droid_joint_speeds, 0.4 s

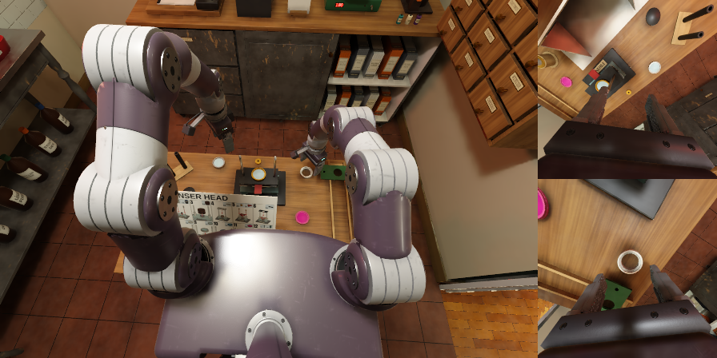R joints -6 61 38 51 -1 31 59, 513 -143 79, -2 -1 -100, 79 61 -2, 76. L joints -2 19 28 95 1 37 -51, 450 172 317, 1 -1 -100, 79 61 0, 67. Torso joints 838. Base. Head 3 63. Camera 7 4 934, 45 2 -89, 5 -100 0

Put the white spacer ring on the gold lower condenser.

[-0.02, 0.17, -0.04, -0.10, 0.00, -0.02, 0.02, 0.19, 0.53, 0.18, -0.08, -0.22, 0.01, 0.11, -0.54, 0.29, 0.000, 0.000, 0.000, 0.000, 0.00, 0.00]
